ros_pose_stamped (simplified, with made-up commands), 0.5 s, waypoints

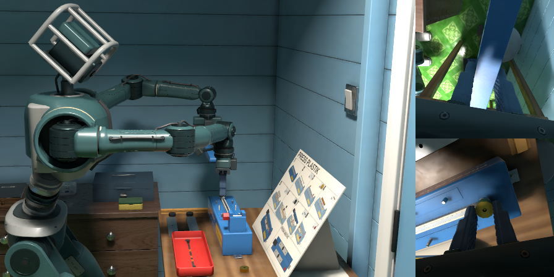R 527 46 902, 0 0 -100, 18 98 0, 22. L 519 406 972, 0 -1 -100, 100 -1 0, 25. Base. Camera 230 -1763 1477, 13 97 -21, 99 -13 2
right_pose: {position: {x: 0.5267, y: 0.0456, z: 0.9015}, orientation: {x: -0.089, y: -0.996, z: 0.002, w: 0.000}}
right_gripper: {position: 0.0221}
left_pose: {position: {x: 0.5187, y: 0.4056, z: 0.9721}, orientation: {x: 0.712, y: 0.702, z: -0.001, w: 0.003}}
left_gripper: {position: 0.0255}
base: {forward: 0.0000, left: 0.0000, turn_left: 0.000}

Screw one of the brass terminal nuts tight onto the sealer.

right_pose: {position: {x: 0.5264, y: 0.0453, z: 0.9014}, orientation: {x: -0.633, y: -0.774, z: 0.001, w: -0.002}}
right_gripper: {position: 0.0000}
left_pose: {position: {x: 0.5187, y: 0.4055, z: 0.9731}, orientation: {x: 0.712, y: 0.702, z: -0.001, w: 0.003}}
left_gripper: {position: 0.0001}
base: {forward: -0.0002, left: 0.0000, turn_left: 0.000}
